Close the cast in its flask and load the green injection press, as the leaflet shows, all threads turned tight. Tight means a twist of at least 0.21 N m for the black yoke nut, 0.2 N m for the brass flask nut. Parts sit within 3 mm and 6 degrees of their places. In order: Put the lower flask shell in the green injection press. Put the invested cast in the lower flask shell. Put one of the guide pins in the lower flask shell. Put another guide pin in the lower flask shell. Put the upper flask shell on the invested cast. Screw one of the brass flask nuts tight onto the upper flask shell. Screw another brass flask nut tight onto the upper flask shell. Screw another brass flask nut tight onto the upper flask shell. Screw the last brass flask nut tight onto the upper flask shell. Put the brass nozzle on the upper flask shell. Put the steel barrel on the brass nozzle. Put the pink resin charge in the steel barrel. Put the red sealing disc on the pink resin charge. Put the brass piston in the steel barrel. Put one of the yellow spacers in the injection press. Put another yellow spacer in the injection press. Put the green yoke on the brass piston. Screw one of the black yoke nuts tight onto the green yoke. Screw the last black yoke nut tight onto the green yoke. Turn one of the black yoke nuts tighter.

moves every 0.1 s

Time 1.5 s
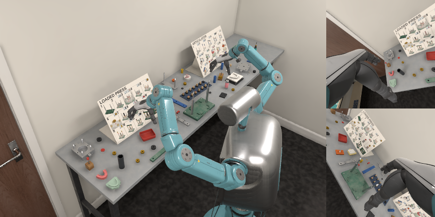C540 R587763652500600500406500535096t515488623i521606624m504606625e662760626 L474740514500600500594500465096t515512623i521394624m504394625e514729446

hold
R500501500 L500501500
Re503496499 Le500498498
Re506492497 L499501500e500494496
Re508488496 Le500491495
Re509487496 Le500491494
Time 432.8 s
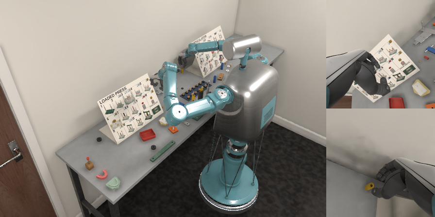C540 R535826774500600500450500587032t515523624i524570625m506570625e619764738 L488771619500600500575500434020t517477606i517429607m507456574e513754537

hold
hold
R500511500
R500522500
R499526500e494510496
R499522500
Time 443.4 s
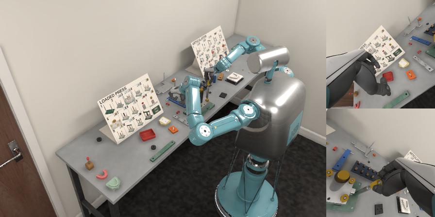C540 R575795673500600504450497587011t515531624i524557625m506556625e641740697 L516771585500600500575500434020t517477606i517429607m507456574e542754502

R500506500
R500506500
R500505500e499499499
R500505500
R500505500
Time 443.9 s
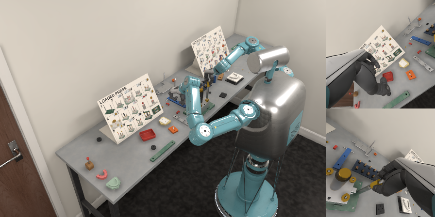C540 R575798673500600504450497587011t515531624i524557625m506556625e641741697 L516771585500600500575500434020t517477606i517429607m507456574e542753502

R500506500
R500506500
R500505500
R500503500
hold
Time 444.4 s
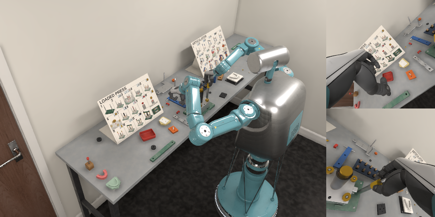C540 R575801673500600504450497587011t515531624i524557625m506556625e641742698 L516771585500600500575500434020t517477606i517429607m507456574e542753502

hold
Lt500501501i499499502m500500501
Rt499513496m500493496 Lt501505509i499492511m499499512
Lt501517516i501479517m498486535
Lt501528515i503472513m499463546
Lt501529507i505479505m501443536
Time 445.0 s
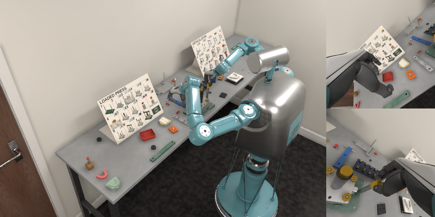C540 R575801672500600504450497587011t514532624i524557625m506557624e641742698 L516772585500600500575500434067t518499624i518402625m505433618e542753502

Lt499517501i506491500m502458517
Lt498507499i505495499m501474502
Lt497503499m500488499
Lt498502500
hold
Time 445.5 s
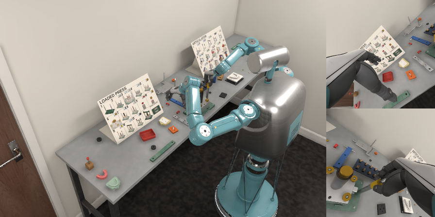C540 R575801672500600504450497587011t514532624i524557625m506557624e641742698 L516771585500600500575500434096t515512623i524394624m506394625e542753502

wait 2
Rt501511497
Rt500506498i499498499m500496498
Rt500499500i500501500m500501500
hold
Rt500499500i500502500m500502500
Rt500498500i500502500m500502500
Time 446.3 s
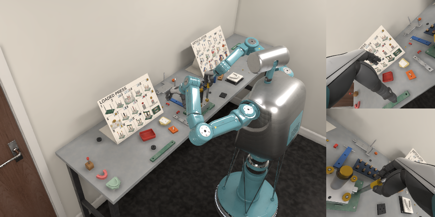C540 R575801673500600504450497587015t514529624i524559625m506559625e641742698 L516771585500600500575500434096t515512623i524394624m506394625e542753502

Rt500497500i500503500m500503500
Rt500494500i500509500m500508500
Rt501496500
Rt501499500
Rm501502501 Lt500497501i500501501m500501500
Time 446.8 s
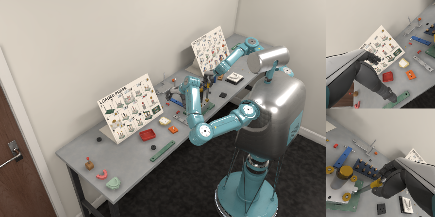C540 R575801673500600504450497587028t515525624i524568625m506567625e641742698 L516771585500600500575500434096t515512623i524394624m506394625e542753502

R500495500i499501500 L498504498t500490501i500510501m500506500
R500487500 L496511494t500485501i500516501m500512500
R500474500 L492521487t500487500i500513500m500512500
R500461500 L488531481t500489500i500511500m500512500
R508458506500498499500e517478502 L486538476t500488500i500512500m500512500
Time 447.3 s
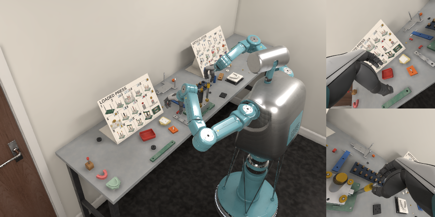C540 R575788673500600504450497586028t515525624i523569625m507568626e642738697 L513782579500600500575500434067t515494624i524413625m506410625e546757497

R520463515499495499500 L485540474t500487500i500513500m500512500
R531472523499494500500 L484540475501499501500t500490500i500505500m500512500
R537481528499494500500 L484540475t500497500i500505500m500505500
R540488530499494500500 L484542475t500498500m500505500
R541491530499493500500e556507515 L485542476i500502500m500501500
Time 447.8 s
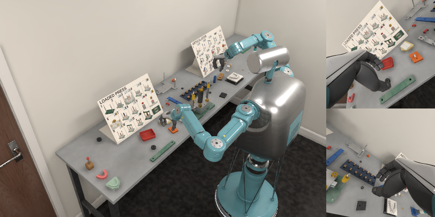C540 R592777686500600502441498581028t515525624i523569625m507568626e664735706 L504804565499600500576501435045t515483624i524424625m506423625e557761486

R541493530499493499500e558510512 L486543477t501494499i500503499m500503499
R541495531500494499500e559513508 L487543479t501500500i500501500m501500500
R541496531499494500500 L489542483t500496500i500502500m500503500
R541496531499494499500 L492538489t500502500i500499500m500501500
R542496531499494499500 L496529494i500499500
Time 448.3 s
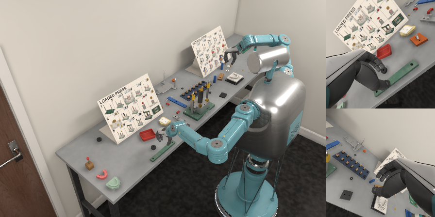C540 R614774702500600501432500573028t515525624i523569625m507568626e695742709 L499825556499600500576501435040t515481624i524426625m506425625e560762484

R541496530500493500500 L499520497t500502500
R538496528500494500500 L500511499
R534496525500495499500
R526496520499496499500 L500501501501500500500
R517497514
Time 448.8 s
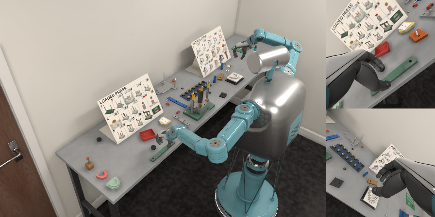C540 R631772715500600500425500566028t515525624i523569625m507568626e716752704 L499829556499600501576502435042t515482624i524425625m506425625e560762484

R509498507500498500500
hold
R501500500
R500500500
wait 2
L500501500
L497507501
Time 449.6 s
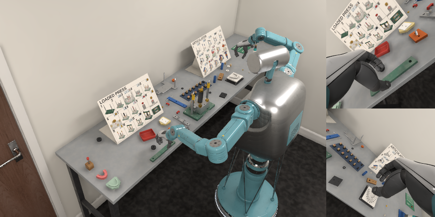C540 R633772716500600500424500565028t515525624i523569625m507568626e718753703 L499829556499600501576502435042t515482624i524425625m506425625e560762484

L495515502500501500500
L495522502500502500500
L497525501
L498520500
L500514500
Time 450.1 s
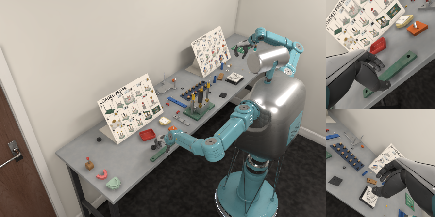C540 R633772716500600500424500565028t515525624i523569625m507568626e718753703 L497839557499600501575502433042t515482624i524425625m506425625e556763487

L500509500
L500506500
L500503500
hold
hold
Lt500497500i500502500m500502500
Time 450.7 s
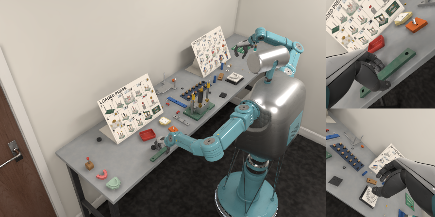C540 R633772716500600500424500565028t515525624i523569625m507568626e718753703 L497842557499600501575502433042t515482624i524425625m506425625e555763488

Lt500495500i500504500m500504500
Li500504500
Lt500495500i500504500m500504500
Lt500496500i500504500m500504500
Lt500496500i500504500m500504500
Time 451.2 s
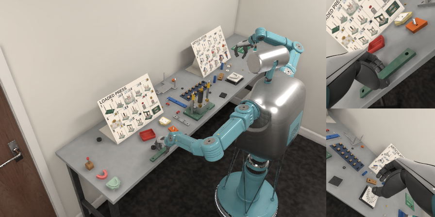C540 R633772716500600500424500565028t515525624i523569625m507568626e718753703 L497842557499600501575502433030t515476624i524431625m506431625e555763488

Lt500496500i500504500m500504500
Lt500496500i500504500m500504500
Lt500496500i500499500m500499500
Lt500496500
Lt500494498i499503499m500503499
Lt501483495i499510498m500509498
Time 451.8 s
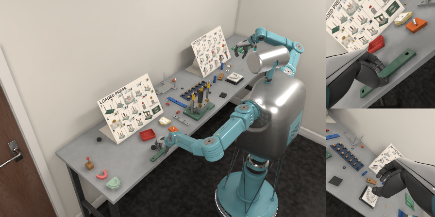C540 R633772716500600500424500565028t515525624i523569625m507568626e718753703 L497842557499600501575502433024t515471624i524432625m506432625e555763488

Lt502474490i498516496m500514495
Lt503472488i498515495m499514494
Lt503471488i498515495m499514494
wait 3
L500496500
L500489501
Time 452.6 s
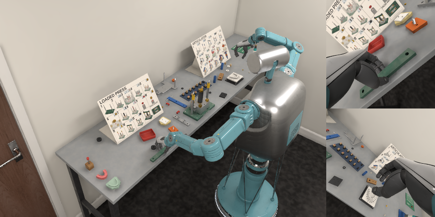C540 R633772716500600500424500565028t515525624i523569625m507568626e718753703 L497842557499600501575502434020t515470624i524435625m506435625e555763488

L501476504
L505465507e507499493
L510456514e506499495
L514453522e501499499
L518455528e495499504
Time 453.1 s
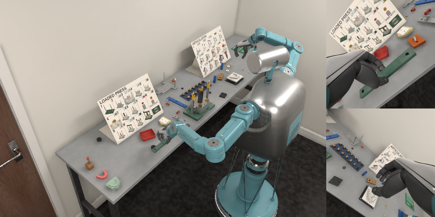C540 R633771716500600500424500565028t515525624i523569625m507568626e718753703 L500824563499600501575502434020t515470624i524435625m506435625e558762486

L522459532
L523463535500499500500
L524465537
L525468538
L526470539500500500500
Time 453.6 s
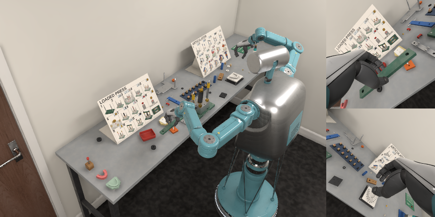C540 R633772716500600500424500565028t515525624i523569625m507568626e718753703 L512805581499600501575502434020t515470624i524435625m506435625e549761493

L526471540
L527473541e473487537
L528475541500500500500e474484542
L528476541e476483546
Re500500500 L528478542e478483550
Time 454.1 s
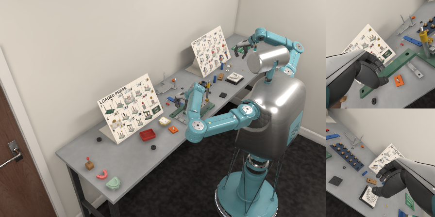C540 R633772716500600500424500565028t515525624i523569625m507568626e718753703 L527792602498600501576502434020t515470624i524435625m506435625e535755513

L528478544e483481552
L529479543e488480555
L529481543e492481557
L529483544500499500500e498481557
L529485545e503481557
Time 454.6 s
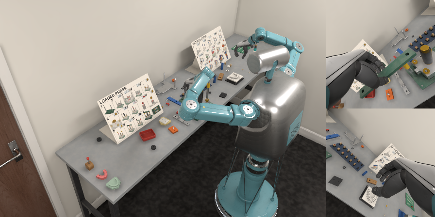C540 R633772716500600500424500565028t515525624i523569625m507568626e718752703 L541782625498600500576501435020t515470624i524435625m506435625e530745543

L530488544e507483554
L531491544501500500500
L530497545
L529503543
L522511534
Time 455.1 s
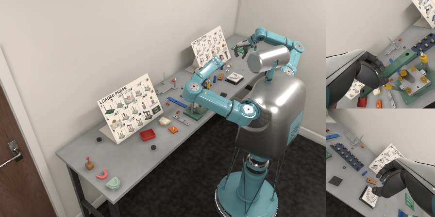C540 R633772716500600500424500565028t515525624i523569625m507568626e719752703 L557780649499600501576501435020t515470624i524435625m506435625e536739571

L515517522
L507516510
L502512503e501503504
L500505500
L500501499
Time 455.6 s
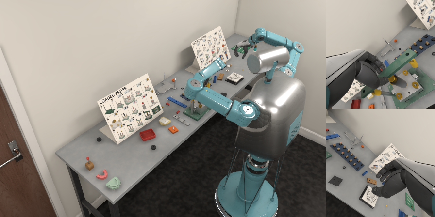C540 R633772716500600500424500565028t515525624i523569625m507568626e718753703 L561787655498600501576502435020t515470624i524435625m506435625e538742578

hold
hold
hold
L500500501
L499501501501500499500
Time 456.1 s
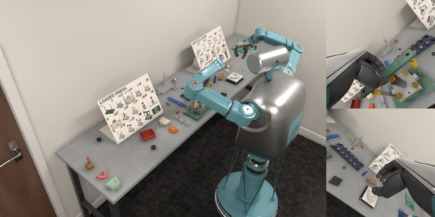C540 R633772716500600500424500565028t515525624i523569625m507568626e718753703 L561787655499600501576502435020t515470624i524435625m506435625e538742578

L499502501
L499503500501500499500
L500504500
L500504500
L500504500
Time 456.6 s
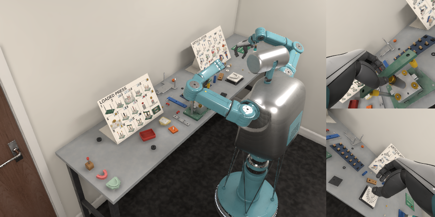C540 R633772716500600500424500565028t515525624i523569625m507568626e718753703 L560790655500600502576502435020t515470624i524435625m506435625e537744578

L501504500
L501504500
L500504500
L500505500
L500505500
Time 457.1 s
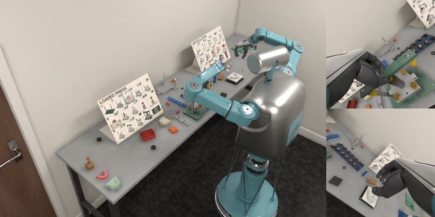C540 R633772716500600500424500565028t515525624i523569625m507568626e718753703 L560793655500600502576502435020t515470624i524435625m506435625e537746578

L500504500
L500504500
L500504499
L500504499
L500503500
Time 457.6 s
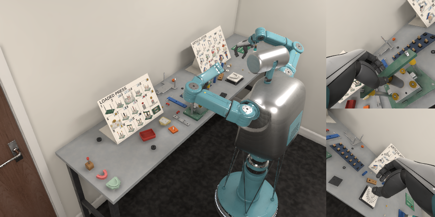C540 R633772716500600500424500565028t515525624i523569625m507568626e718753703 L560795655500600503576502435020t515470624i524435625m506435625e536747578

hold
hold
L500499500500500500500
hold
hold
hold
L500499500t503472489i498515495
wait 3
Lt503473490
L500500500t501487496i499507498m500507498
Lt500501500i500499500m500500501
Lm500499500
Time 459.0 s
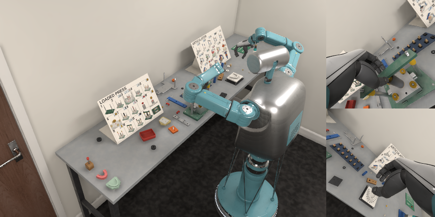C540 R633772716500600500424500565028t515525624i523569625m507568626e718753703 L560795655500600503576502435022t515471624i524435625m506435625e536747578

Lt500501500i500498500m500498500
Lt500501500i500498500m500498499
Lt500502500i500497500m500497500
Lt500509500i500493500m500492500
Lt500508500m500494500
hold
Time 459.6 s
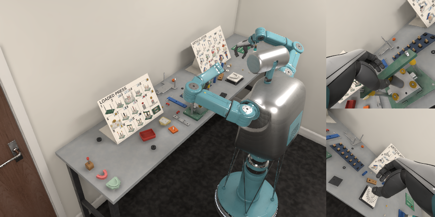C540 R633772716500600500424500565028t515525624i523569625m507568626e718753703 L560795655500600503576502435037t515479624i524427625m506427625e536747578

Lt500502500m500499500
L500495500
L500486500
L492477497499499500500t500501500i500499500m500498500
L481470492499498500500
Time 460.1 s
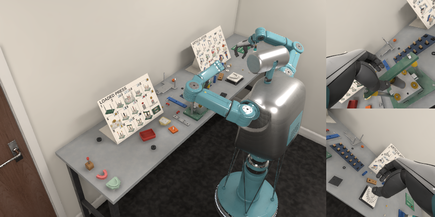C540 R633772716500600500424500565028t515525624i523569625m507568626e718753703 L559790655500600502577502436041t515481624i524425625m506425625e537745577

L468473486500496500500i500499500
L459483481500496500500
L453492478499496500500e489499466
L451497477499496500500
L451499477499496500500
